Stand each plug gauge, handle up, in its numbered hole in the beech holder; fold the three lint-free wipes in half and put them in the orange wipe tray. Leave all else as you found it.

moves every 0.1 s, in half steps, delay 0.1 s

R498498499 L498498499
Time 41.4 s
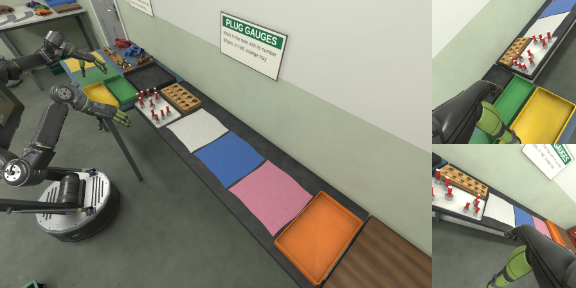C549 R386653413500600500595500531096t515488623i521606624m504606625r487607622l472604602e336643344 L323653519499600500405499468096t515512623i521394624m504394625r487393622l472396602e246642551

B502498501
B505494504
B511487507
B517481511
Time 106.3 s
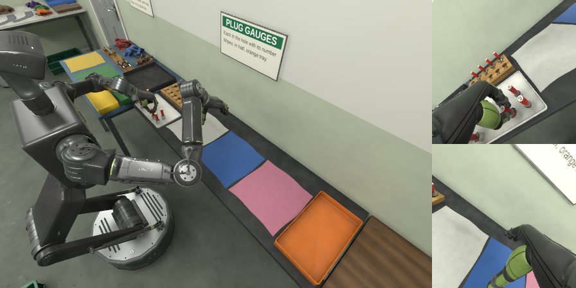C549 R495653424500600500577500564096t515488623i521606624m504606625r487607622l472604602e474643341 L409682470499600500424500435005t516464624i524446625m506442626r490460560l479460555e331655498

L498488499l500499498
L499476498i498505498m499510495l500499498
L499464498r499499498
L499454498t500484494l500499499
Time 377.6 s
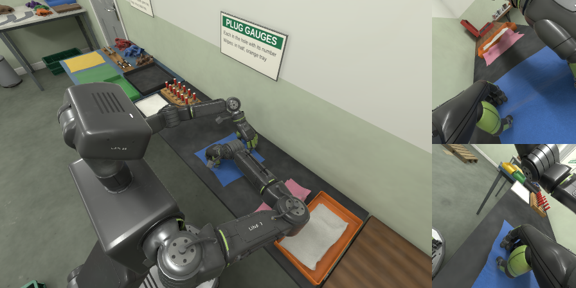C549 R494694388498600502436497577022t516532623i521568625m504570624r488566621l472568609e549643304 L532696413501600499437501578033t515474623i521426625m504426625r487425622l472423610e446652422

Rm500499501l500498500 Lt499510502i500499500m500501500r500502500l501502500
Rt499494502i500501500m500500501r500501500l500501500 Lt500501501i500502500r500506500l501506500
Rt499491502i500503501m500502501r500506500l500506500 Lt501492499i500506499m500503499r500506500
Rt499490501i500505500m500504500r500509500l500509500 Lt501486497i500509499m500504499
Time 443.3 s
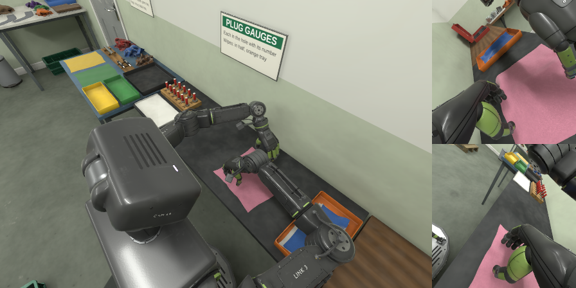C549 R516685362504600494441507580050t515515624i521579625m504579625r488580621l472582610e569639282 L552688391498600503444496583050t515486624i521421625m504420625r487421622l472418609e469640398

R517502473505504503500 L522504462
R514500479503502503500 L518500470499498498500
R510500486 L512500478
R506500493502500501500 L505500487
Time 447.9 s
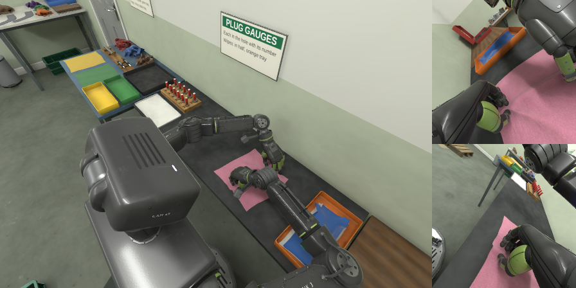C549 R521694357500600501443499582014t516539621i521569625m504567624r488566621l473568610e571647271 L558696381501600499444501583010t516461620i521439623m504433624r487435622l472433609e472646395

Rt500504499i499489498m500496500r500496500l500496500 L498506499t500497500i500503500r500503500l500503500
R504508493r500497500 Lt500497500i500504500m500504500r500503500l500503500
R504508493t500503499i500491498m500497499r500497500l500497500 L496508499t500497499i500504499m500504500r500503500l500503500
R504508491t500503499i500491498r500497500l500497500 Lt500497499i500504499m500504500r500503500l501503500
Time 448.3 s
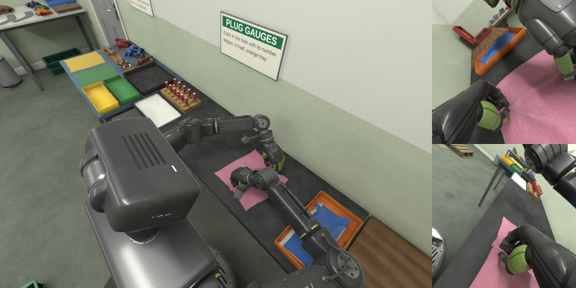C549 R521694357500600501443499582005t516543620i520564625m504562624r488561622l473563610e572647271 L558696381501600499444502583003t517457620i521442624m504436624r487439622l472437609e473647394

Rm500498500 L496508501t500496499i500504499m500504500r500503500l501503500
R502508492m500498500 L496508501
R502508492t500502500i500493498r500499500l500499500 L496508501i500504499
R504508491m500498500r500499500l500499500 L496508501t500495499i500505499m500504500r500502500l500501500
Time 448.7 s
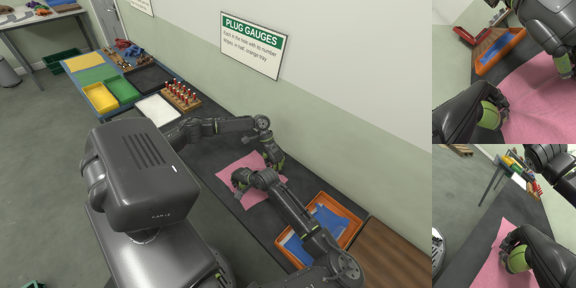C549 R521694356500600501443499582000t516545619i521560624m504560624r488559622l472561610e572647270 L558696381502600499444502583001t516457621i521443624m504438624r487442622l473441609e473647394

Rr500498500l500498500 Lm500504499l500501500
Rt500503499i500492498m500498500 L498508499t501494498m500505499l500502500
R502510492r500498500 Li499506498r500502500
R504510491m500498499l500499500 Lt500493498l500502500
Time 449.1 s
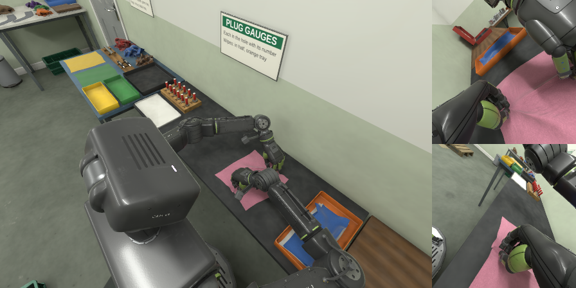C549 R522694356500600501443499582000t516546620i521560624m504559624r488557622l472559610e572647270 L558696381502600499444502583000t516457621i521444624m504442624r487444622l473442609e473647394

Ri499491498 L496506499m500502500
R503508490
Lt501493497i500507498r500501500l500501500
Rt501504499m500498500r500499500l500499500 Lt501492497i500508498m501502500l500501500
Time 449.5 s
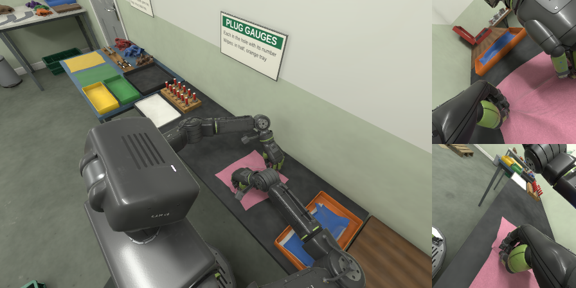C549 R522694356500600501443499582000t516546620i521560625m504558624r488556622l472558610e572647270 L558696381501600499444502583000t516457622i520444624m504444624r487446622l473444609e473647394

Ri500491497m500497500 Lr500501500
L498508499r500501500l500501500
Rt501505499i500490497r500499500l500499500 Lt501491497r500501500l500501500
Rm500497499r500499500l500498500 Li500508497m500502499r500501500
Rr500498500 Ll500501500
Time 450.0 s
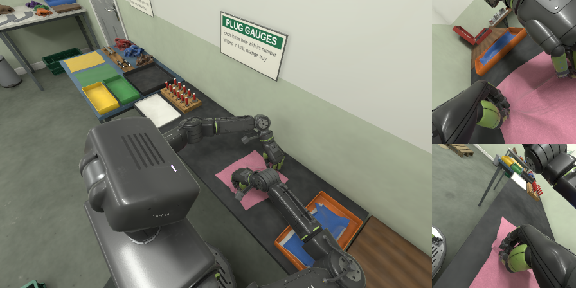C549 R522694356500600501443499582000t516546621i521560625m504558625r488555622l472557610e572647269 L558696380501600499444502583000t516457622i521444625m505445624r487447622l472445609e473646394

R502508492t501506498i499489497m500496499 L496504499r500501500
R504504493 L496502499
R504500493r500499500l500499500 L496498499
R503496495t501507497i500488496m501495498r500498500 L495492497t500491496i499509497
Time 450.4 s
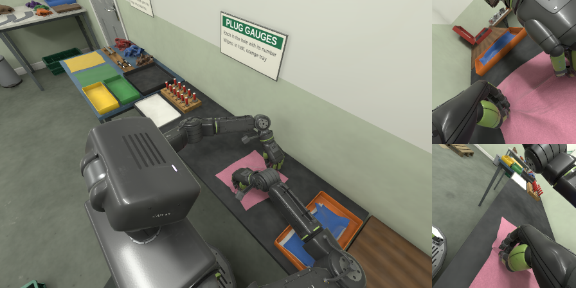C549 R522694355500600500443500582000t516546621i520559626m504557625r488553622l472555610e572647269 L558696381501600499444501583000t516457622i522444625m505446624r487448622l472446609e473646394

R501490496 L497486497
R499484498500498500500l501499500 L498482499
R499478498 L496480499
R501476498 L497476497
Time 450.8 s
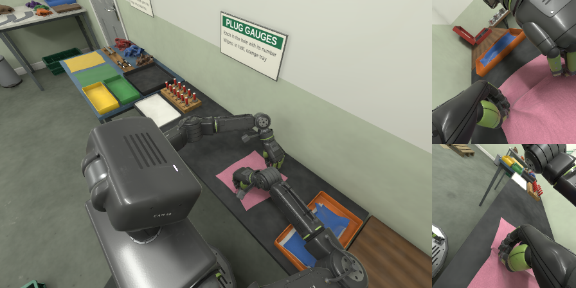C549 R523692355500600500442500582000t516545621i521558625m504556625r488552622l472554610e573646269 L558694381501600499444501583000t516457622i522444625m505446623r487448622l472446609e472646395

R501474498 L499472498
R501472496500498500500 L498472499
R499482498 L498480499
R499492498
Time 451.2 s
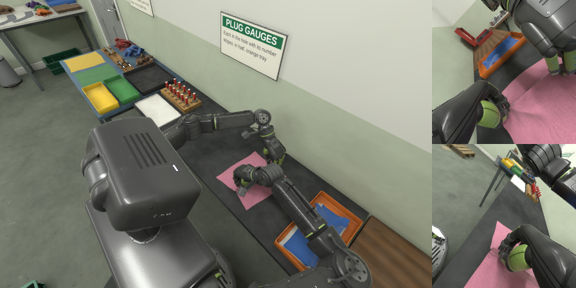C549 R523686355500600500441500581000t516545621i521557625m504555625r488551622l473553610e573643269 L557688381501600499444501583000t516457622i522444625m505446623r487448622l472446609e472643396

hold
hold
hold
R498494499 L499494498
R498490499 L499490498
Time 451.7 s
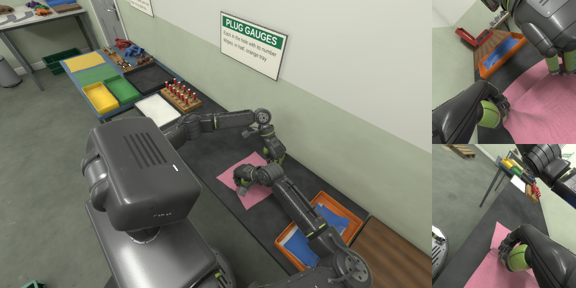C549 R523686355500600500441500581000t516545621i521557625m504555625r488551622l473553610e573643269 L557688381501600499444501583000t516457622i522444625m505446623r487448622l472446609e472643396

R499482498 L498480499
R499474496500498500500 L498474499
R501466498 L498466499
R501462498 L498462499
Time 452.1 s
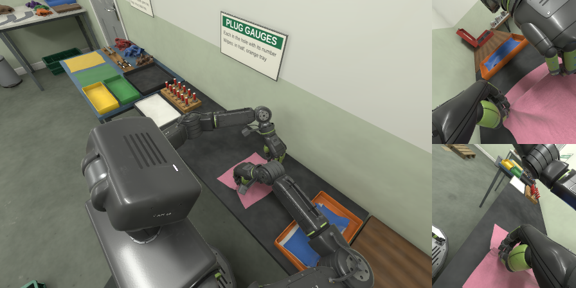C549 R523682355500600500441500581000t516545621i521557625m504555624r488551622l473553610e574641270 L557685381501600499443501582000t516457622i522444625m505446623r487448622l472446609e472642396

R501460498500498500500 L498460499
R499458496 L498458499
R499458496500498500500 L498456499
R501458496 L498458499
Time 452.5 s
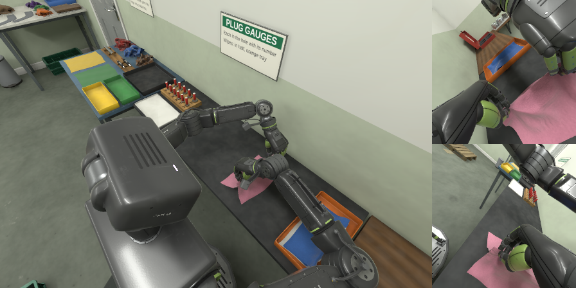C549 R523674354500600500440500580000t516545621i521557625m504555624r488551622l473553610e574637270 L557676381501600499444501583000t516457622i522444625m505446623r487448622l472446609e472638397

R501458498500498500500 L498458499e506474502
R501458498e504474501 L498458499
R499458496500498500500 L498456499
R501458496500498500500 L498456499
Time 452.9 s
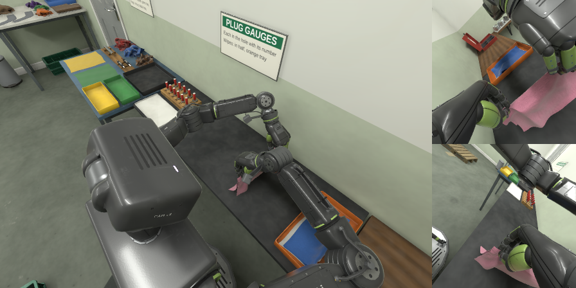C549 R523665354500600500439500579000t516545621i521557625m504555624r488551622l473553610e575632271 L557667382501600499443501582000t516457622i522444625m505446623r487448622l472446609e473633398

R501456498 L498456499
R501458498500498500500 L499458498
R499460496 L497460497
R499462496502498501500 L498462499
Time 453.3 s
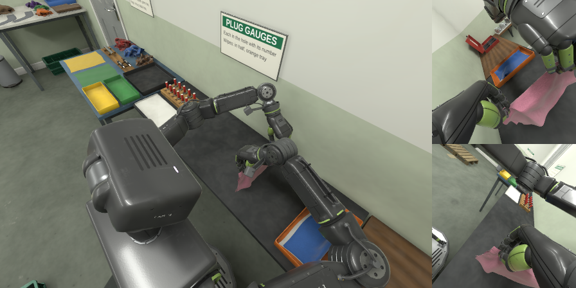C549 R524656354500600500438500578000t516545621i521557625m504555624r488551622l473553610e575627272 L557658382501600499443501582000t516457622i522444625m505446623r487448622l472446609e474628397

R501464498 L498466499
R501472498 L499470498
R499480498 L499478498
R499486498 L498488499
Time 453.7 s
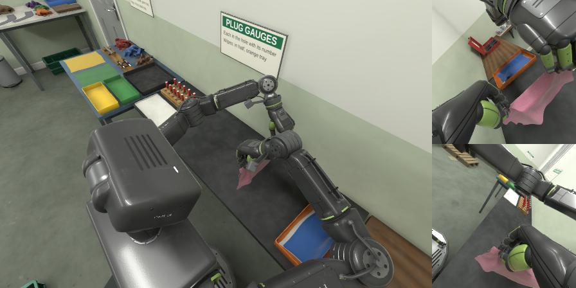C549 R524649353500600501437499577000t516545621i521557625m504555624r488551622l473553610e575624272 L557651382501600499443501582000t516457622i522444625m505446623r487448622l472446609e475625397

R499492498500498500500 L498494499
hold
R498498499500500500500
hold
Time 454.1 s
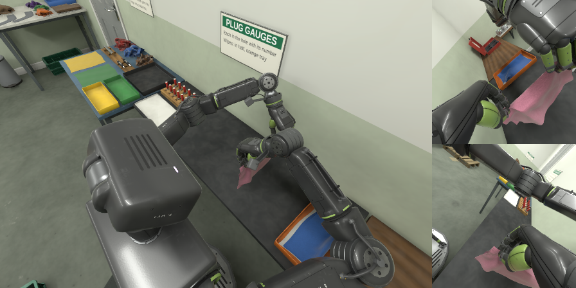C549 R524647353500600501436499577000t516545621i521557625m504555624r488551622l473553610e575623273 L557649382501600499443501582000t516457622i522444625m505446623r487448622l472446609e475624396

hold
R499500498
hold
hold
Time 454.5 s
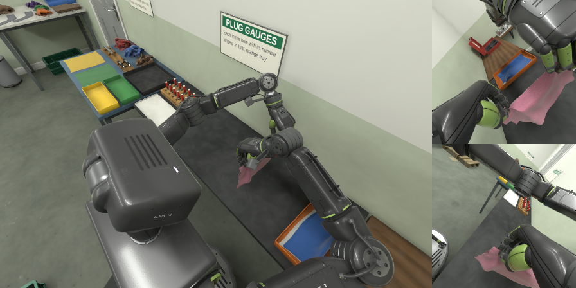C549 R524647353500600501436499577000t516545621i521557625m504555624r488551622l473553610e574623273 L557649382501600499443501582000t516457622i522444625m505446623r487448622l472446609e475624396

hold
hold
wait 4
B500499500
B500492500
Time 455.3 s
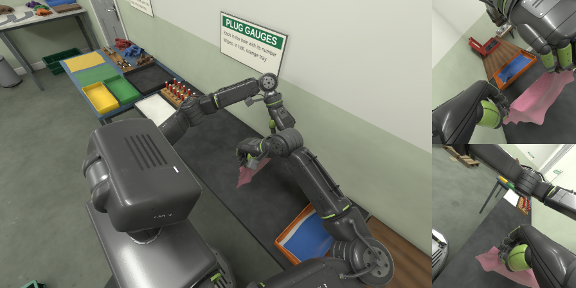C549 R524647353500600500436499577000t516545621i521557625m504555624r488551622l473553610e574623273 L557649382501600499443501582000t516457622i522444625m505446623r487448622l472446609e475624397

B500480500
B500467501
L507496487501500502500 B500457501
B500449500
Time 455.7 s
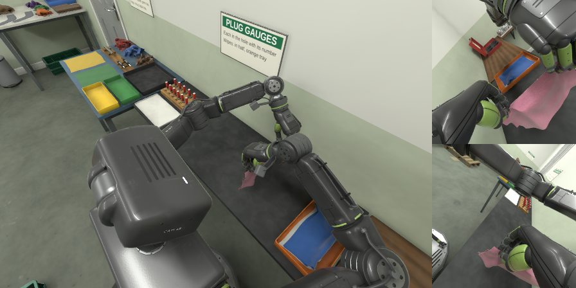C549 R530647346500600500436500577000t516545621i521557625m504555624r488551622l473553610e580623266 L563649375501600499443501582000t516457622i522444625m505446623r487448622l472446609e480624390

B500444500
B500441501
B500441501
L496498499 B499443501
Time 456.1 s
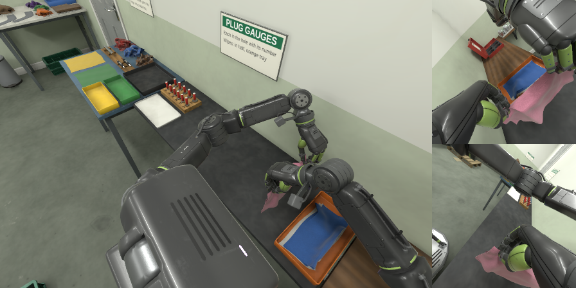C549 R546647326500600500436499577000t516545621i521557625m504555624r488551622l473553610e595623248 L579649355500600499443501582000t516457622i522444625m505446623r487448622l472446609e496624371

B499448500
B500455500
B500464500
B500475501
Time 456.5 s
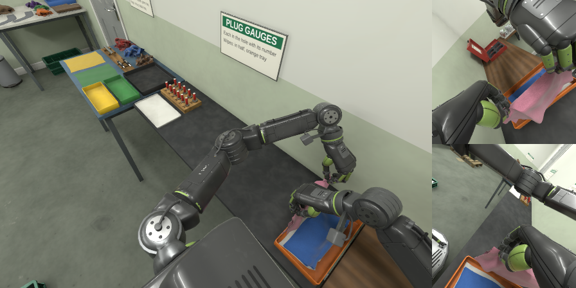C549 R560647308499600501436499577000t516545621i521557625m504555624r488551622l473553610e609623230 L593649336500600500443500582000t516457622i522444625m505446623r487448622l472446609e510624353

B500488501
hold
hold
hold
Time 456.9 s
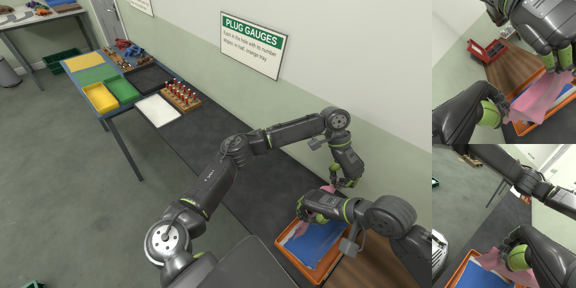C549 R563647305500600501436499577000t516545621i521557625m504555624r488551622l473553610e614623225 L595649334500600499443501582000t516457622i522444625m505446623r487448622l472446609e514624348

hold
hold
hold
hold
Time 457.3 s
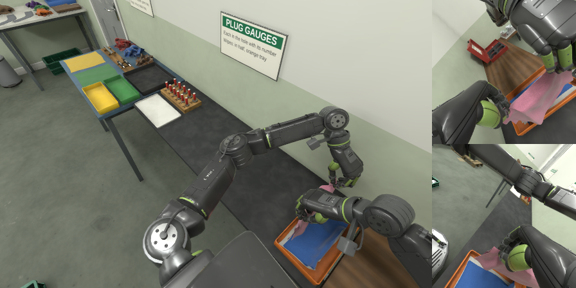C549 R563647305500600501436499577000t516545621i521557625m504555624r488551622l473553610e614623225 L596649334500600499443501582000t516457622i522444625m505446623r487448622l472446609e514624348

hold
hold
hold
hold
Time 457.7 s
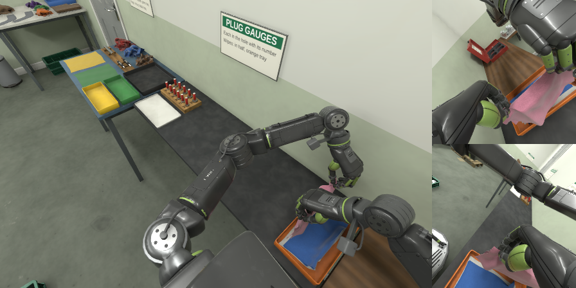C549 R563647305500600500436499577000t516545621i521557625m504555624r488551622l473553610e614623225 L595649334500600499443501582000t516457622i522444625m505446623r487448622l472446609e514624348

hold
hold
hold
hold
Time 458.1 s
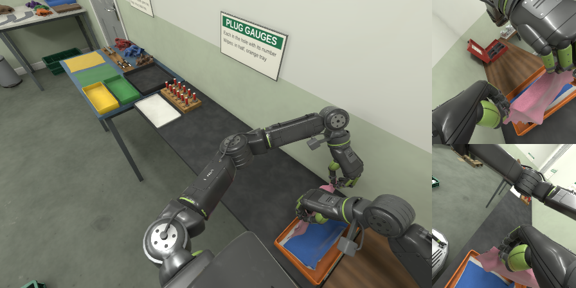C549 R563647305500600500436499577000t516545621i521557625m504555624r488551622l473553610e614623225 L595649334500600499443501582000t516457622i522444625m505446623r487448622l472446609e514624348

hold
hold
hold
hold
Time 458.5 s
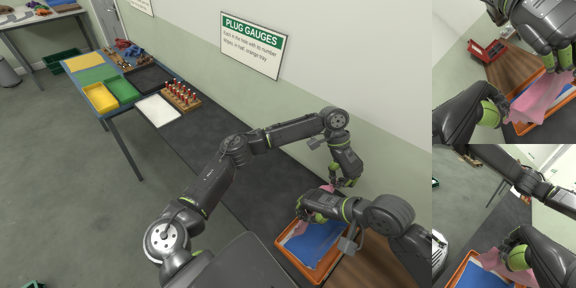C549 R563647305500600500436499577000t516545621i521557625m504555624r488551622l473553610e614623225 L595649334500600499443501582000t516457622i522444625m505446623r487448622l472446609e514624348

hold
R501498496 L501498496
R504498493 L504498493
R507498487 L510498486
R513498483 L513498481
R518498480 L516498477
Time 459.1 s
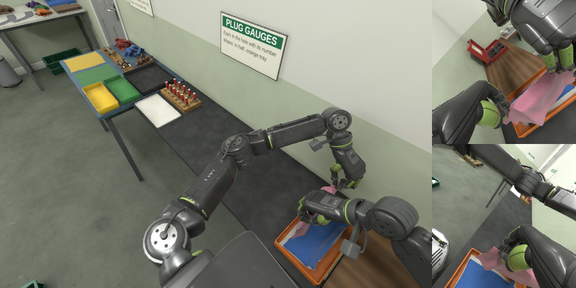C549 R564647303500600501436499577000t516545621i521557625m504555624r488551622l473553610e614623223 L597649332500600499443501582000t516457622i522444625m505446623r487448622l472446609e515624347

R518498478 L521498476
R519498476 L521498474
R521498476 L521498474
R521498476 L522498473
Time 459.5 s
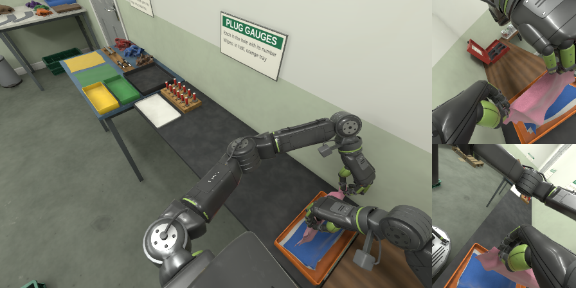C549 R569647299500600501436499577000t516545621i521557625m504555624r488551622l473553610e616625218 L602649327500600499443501582000t516457622i522444625m505446623r487448622l472446609e519623344

R519500476 L522500473
R519500476 L521500474
R521498474 L521500474
R521498474 L522500473
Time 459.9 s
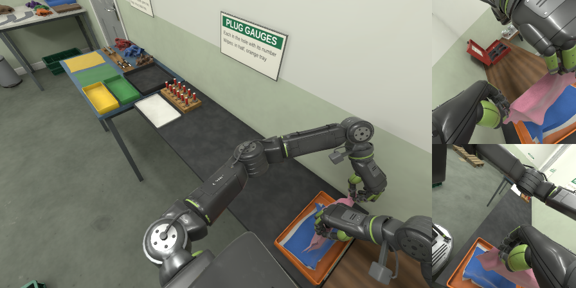C549 R573647294499600501436499577000t516545621i521557625m504555624r488551622l473553610e617626212 L607650321500600499443500582000t516457622i522444625m505446623r487448622l472446609e524623340

R521500474 L522502473
R521502474 L522502473
R519502474 L519504474
R516504477 L516506477
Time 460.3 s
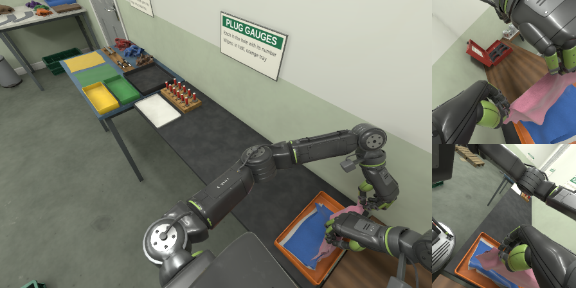C549 R579648288500600501436499577000t516545621i521557625m504555624r488551622l473553610e618627206 L613651315500600499443500582000t516457622i522444625m505446623r487448622l472446609e529622335

R513506483 L513510481
R507510489e500500484 L510514486
R504514493 L505518489
R501512496 L502514494
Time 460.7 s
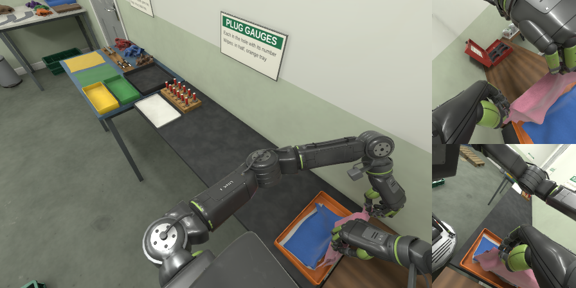C549 R582650285499600501436499577000t516545621i521557625m504555624r488551622l473553610e619628200 L616653311500600499443500582000t516457622i522444625m505446623r487448622l472446609e532622331

R499508498 L499512498
hold
hold
hold
hold
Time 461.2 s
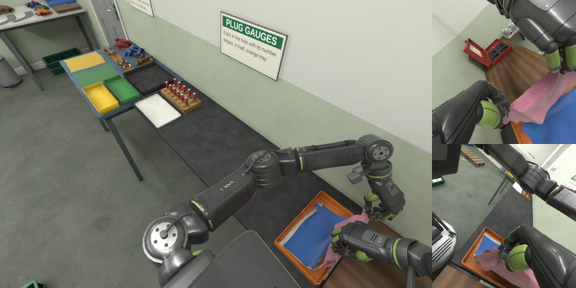C549 R582652284500600501436499577000t516545621i521557625m504555624r488551622l473553610e619629199 L616656311500600499443500582000t516457622i522444625m505446623r487448622l472446609e532624331

hold
R496498501 L496498501
hold
L496498501
R498498501
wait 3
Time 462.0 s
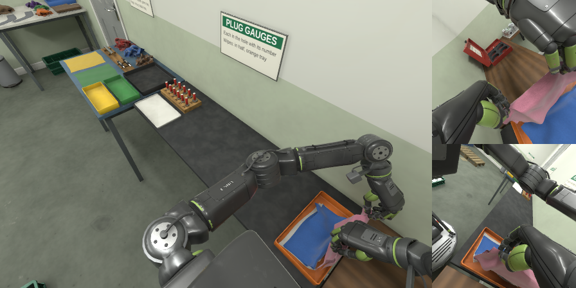C549 R582652284500600501436499577000t516545621i521557625m504555624r488551622l473553610e619629199 L616656311500600499443500582000t516457622i522444625m505446623r487448622l472446609e532624331

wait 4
R496500499 L496500499
R496504499 L496504499
R495506497 L496506499
R495508497 L496508499
R496510499 L496510499
